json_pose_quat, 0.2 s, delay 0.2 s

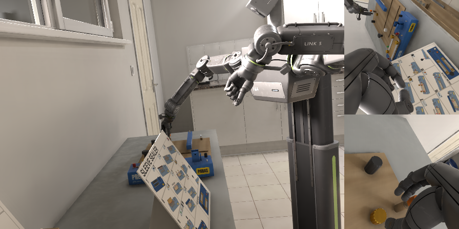R 298 -689 76, 0 0 -100, 3 -100 0, 33, tips 12 16 104, 20 62 106, 6 63 105, -9 34 55, -18 33 50. L 472 268 368, 57 -2 -82, 34 92 21, 0, tips 15 -31 91, 16 -48 92, 6 -37 62, -8 -34 56, -18 -33 50. Base. Camera 1009 1031 535, -40 -90 -18, -90 42 -13
{"right": {"position": [0.298, -0.689, 0.076], "rotation": [0.002, -1.000, -0.016, 0.000], "gripper": 0.033, "thumb": [0.012, 0.016, 0.104], "index": [0.020, 0.062, 0.106], "middle": [0.006, 0.063, 0.105], "ring": [-0.009, 0.034, 0.055], "little": [-0.018, 0.033, 0.050]}, "left": {"position": [0.472, 0.268, 0.368], "rotation": [0.295, 0.197, 0.934, 0.050], "gripper": 0.000, "thumb": [0.015, -0.031, 0.091], "index": [0.016, -0.048, 0.092], "middle": [0.006, -0.037, 0.062], "ring": [-0.008, -0.034, 0.056], "little": [-0.018, -0.033, 0.050]}, "base": [0.000, 0.000, 0.000]}

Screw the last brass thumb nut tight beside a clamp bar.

{"right": {"position": [0.297, -0.689, 0.073], "rotation": [-0.001, -1.000, -0.017, 0.001], "gripper": 0.034, "middle": [0.005, 0.062, 0.106]}, "left": {"position": [0.471, 0.268, 0.368], "rotation": [0.296, 0.197, 0.933, 0.050], "middle": [0.006, -0.037, 0.063], "ring": [-0.009, -0.034, 0.056]}}
